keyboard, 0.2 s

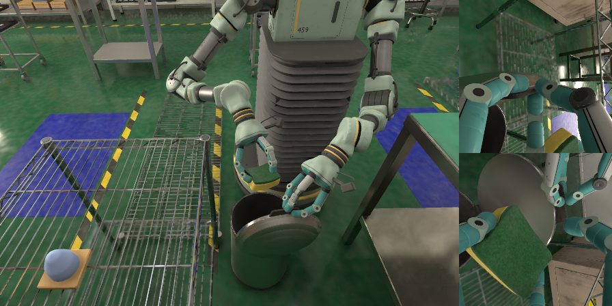R 88 529 484, 32 56 -76, -59 -52 -62, 80, tips 0 -54 147, 37 21 146, -39 26 147. L 142 540 375, -66 54 -51, -39 -84 -39, 9, tips 0 8 148, 15 -8 146, -10 -6 147. Camera 1161, -1 69 73, 100 2 0

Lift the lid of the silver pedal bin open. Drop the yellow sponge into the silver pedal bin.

R> d13 f42 w7 i1 q2 l1 x15 L> x3 middle 2 1 0
